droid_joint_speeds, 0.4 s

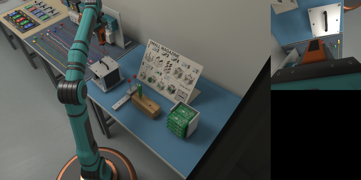R joints -31 9 69 0 101 -52, 639 347 322, -1 0 -100, -99 12 1, 42. Base. Camera -101 -608 1142, 47 45 -76, 62 -78 -8

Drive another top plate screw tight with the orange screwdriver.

[-0.27, -0.29, 0.33, 0.00, -0.03, 0.27, 0.71, 0.000, 0.000, 0.000]
